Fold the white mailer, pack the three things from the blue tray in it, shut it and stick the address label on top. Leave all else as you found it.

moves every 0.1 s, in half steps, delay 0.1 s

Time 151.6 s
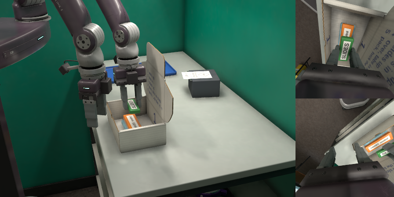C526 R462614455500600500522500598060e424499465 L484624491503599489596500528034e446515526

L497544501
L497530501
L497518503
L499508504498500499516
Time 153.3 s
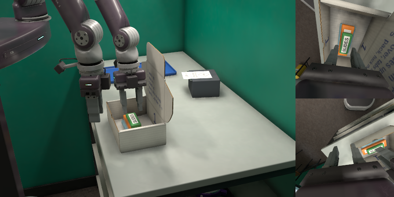C526 R461611455500600500500500600040e423496465 L483624491504599488596500528040e446514526

R496482505500464500500 L496464549504512501500
R494482504500466500500 L495470558504514501500
R494482504500466500500 L495472559504514501500
R495482503500464500500 L495472558504514499500
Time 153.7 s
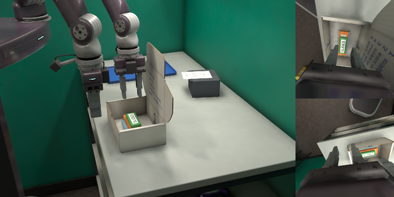C526 R461607456500600500474500596040e421494465 L483616500502599490598500520040e445506532

R495482503500464500500 L496472556504514499500
R495482503500466500500 L495472558504514501500
R495482503500466500500 L495472558504516501500
R497482503500466500500 L495472558504516501500
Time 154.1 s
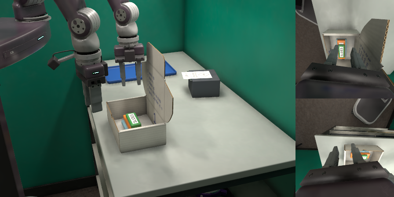C526 R460604456500600500452500588040e419491466 L483611511502600492599499511040e444499539

R497482503500466500500 L495472558504514499500
R495482503500464500500 L495472558504514499500
R495482503500464500500 L494470555504514501500
R495484503500466500500 L495470558504514501500
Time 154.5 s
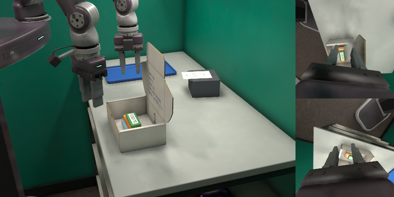C526 R460601456500600500431500573040e417489467 L482605523501600494600499500040e442493546

R495484503500466500500 L495472558504514499500
R495482503500464500500 L495472558504514499500
R495482503500464500500 L496472556504514501500
R495482503500466500500 L496472556504514501500
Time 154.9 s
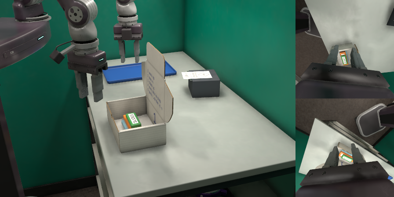C526 R459597457500600500414500552040e415486467 L481599535501600496599499489040e440487553

R495484503500468500500 L495474553504514499500
R496486501500474500500 L497478541504512499500
R497490501500482500500 L497486528
L497492514502502501500
